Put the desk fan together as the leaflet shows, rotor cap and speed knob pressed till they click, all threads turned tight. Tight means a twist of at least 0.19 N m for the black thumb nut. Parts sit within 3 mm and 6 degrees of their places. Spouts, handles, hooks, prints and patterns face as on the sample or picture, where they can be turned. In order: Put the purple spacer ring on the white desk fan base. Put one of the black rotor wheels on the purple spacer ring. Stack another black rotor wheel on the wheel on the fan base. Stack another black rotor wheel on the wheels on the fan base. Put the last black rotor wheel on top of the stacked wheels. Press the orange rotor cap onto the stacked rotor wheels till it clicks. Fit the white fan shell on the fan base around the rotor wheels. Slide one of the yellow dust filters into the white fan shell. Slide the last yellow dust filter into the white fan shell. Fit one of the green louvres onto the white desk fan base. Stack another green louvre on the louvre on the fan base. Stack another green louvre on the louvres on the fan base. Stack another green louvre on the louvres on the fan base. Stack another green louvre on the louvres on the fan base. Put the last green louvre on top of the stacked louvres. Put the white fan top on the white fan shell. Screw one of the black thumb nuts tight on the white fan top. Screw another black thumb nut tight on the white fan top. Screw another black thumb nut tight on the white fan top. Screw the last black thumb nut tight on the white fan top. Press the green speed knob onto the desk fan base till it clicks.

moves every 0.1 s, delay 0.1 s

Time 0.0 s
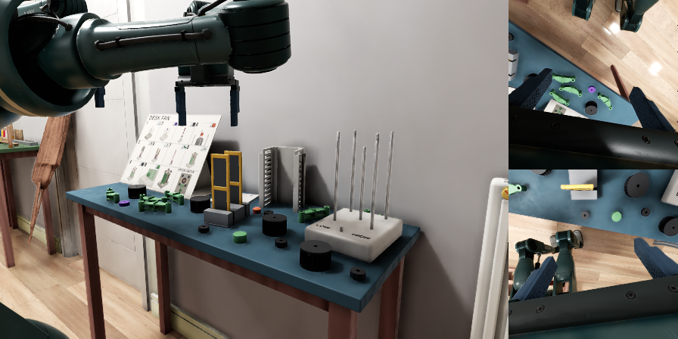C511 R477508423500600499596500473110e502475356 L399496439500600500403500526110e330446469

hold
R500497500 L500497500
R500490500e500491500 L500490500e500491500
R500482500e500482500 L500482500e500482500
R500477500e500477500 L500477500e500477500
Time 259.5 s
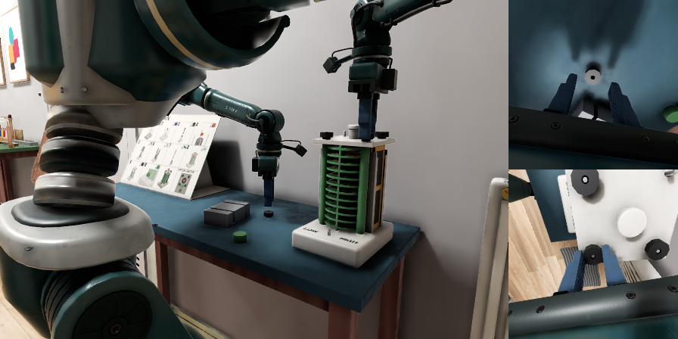C511 R556513399501600499563500578026e570454326 L512561458499600500486500401046e449483491

R499499500501541501500
R499499500501519501500
hold
hold
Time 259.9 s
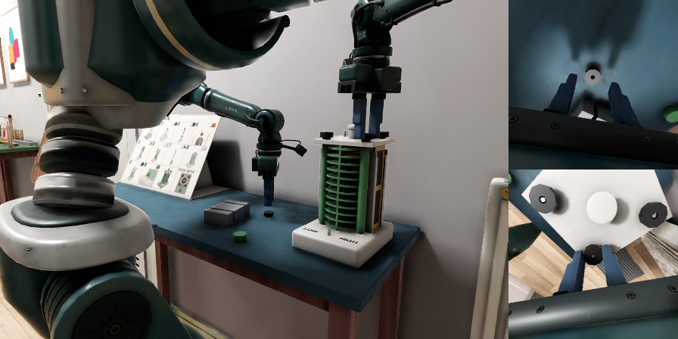C511 R556513399500600499591500541026e570454326 L512560458499600500486500401046e449483491

R499499500500500500510
hold
hold
hold
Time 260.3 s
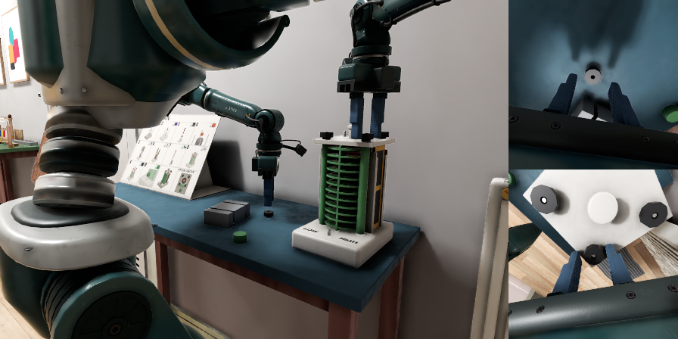C511 R556513399500600499591500541036e570454326 L512560458499600500486500401046e449483491

R500501500500497500500
R500500500500485500500
R500500500500470500500e500499499
R500500500500457500500
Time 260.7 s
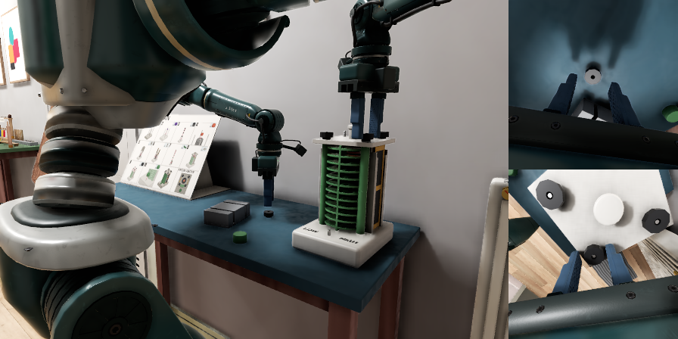C511 R556513399500600500584500554036e570454326 L512560458499600500486500401046e449483491

R500500500500448500500
R500500500500443500500e500500500
R500501500500443500500
R500500500501443500500
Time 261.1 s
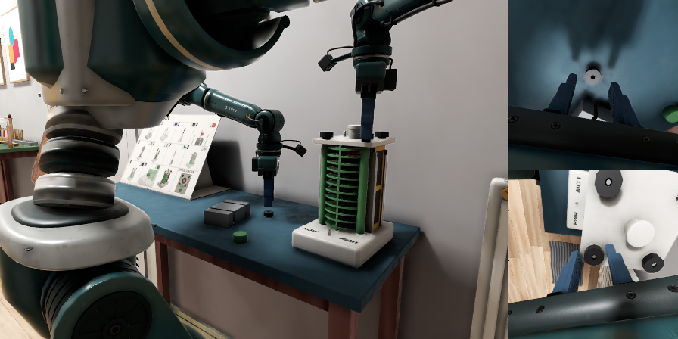C511 R556513399500600499522501598036e570455326 L512561458499600500486500401046e449483491

R500500500501443500500
R500500499500442499500e500500500
R501500500500443499500
R500500500500443499500
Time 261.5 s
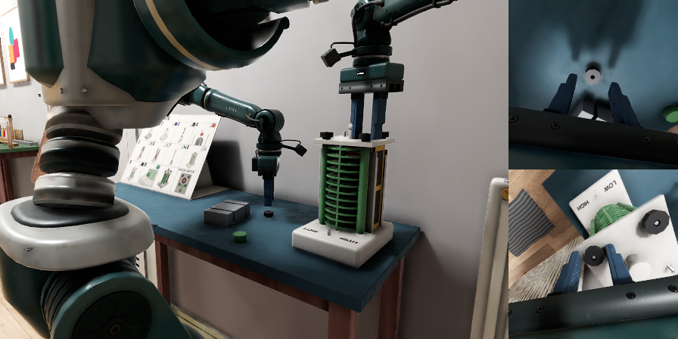C511 R556513399500600499442500581036e570456326 L512560458499600500486500401046e449483491

R500500500500443500500
R500500500500442500500e500500500
R501500500501443500500
R500500500501443500500
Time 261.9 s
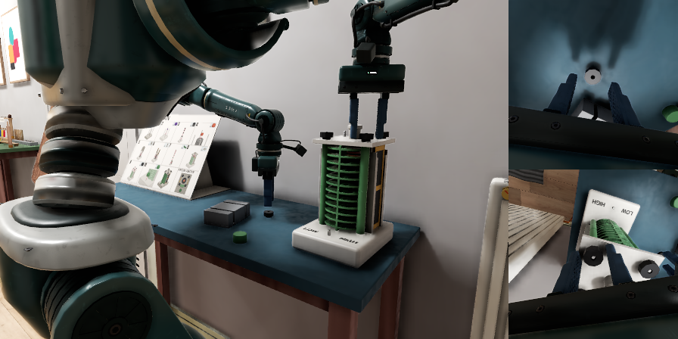C511 R556513399500600499401500511036e570456326 L512561458499600500486500401046e449483491

R500500500500442500500
R500500501500442499500e500499502
R500500501500442499500
R500500500500443500500
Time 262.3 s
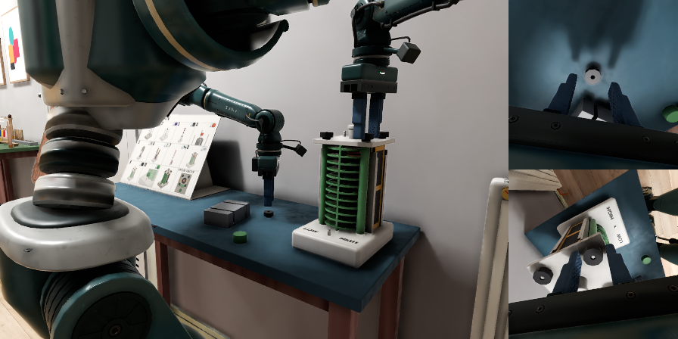C511 R556513399500600500426500433036e571457326 L512561458499600500486500401046e449483491

R500500500500443500500
R500500500500442500500e500499500
R500500500500442500500
R500500500500443500500
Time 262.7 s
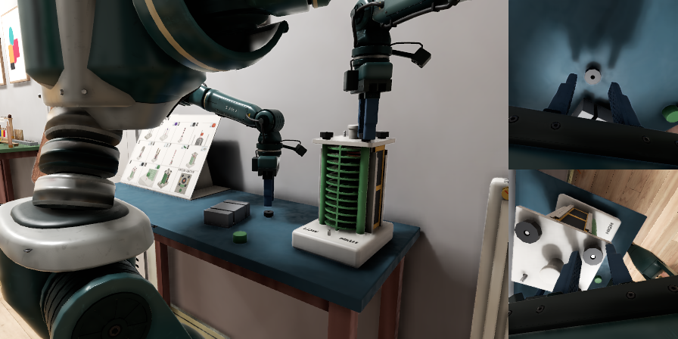C511 R556513399500600499501499400036e571458326 L512560458499600500486500401046e449483491

R500500499500447500500
R500500500501460500500
R500500500501477500500
R500500500500489500500
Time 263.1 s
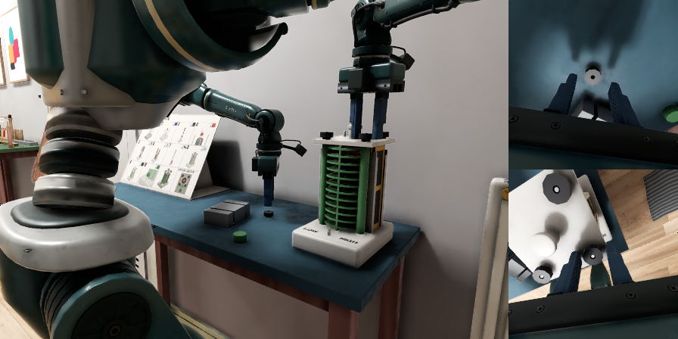C511 R556513399500600500563500422036e571459326 L512560458499600500486500401046e449483491

hold
hold
R500500500500501500483
hold
